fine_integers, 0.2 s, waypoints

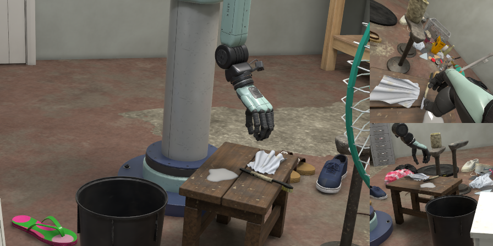R 297 354 386, 0 -1 -100, 36 93 -1, 31, tips 16 25 123, 21 69 125, 4 72 125, -12 73 122, -27 74 109. Camera 1919 831 995, -86 -38 -33, -42 90 7
29744,35371,38632,5758,30860,-87,3060,1560,2495,12317,2094,6884,12463,409,7225,12463,-1244,7323,12181,-2719,7445,10923

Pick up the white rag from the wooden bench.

25948,37525,32534,30,31430,-77,3620,1513,2106,12387,2095,7131,12491,408,7265,12595,-1248,7387,12183,-2718,7461,10967
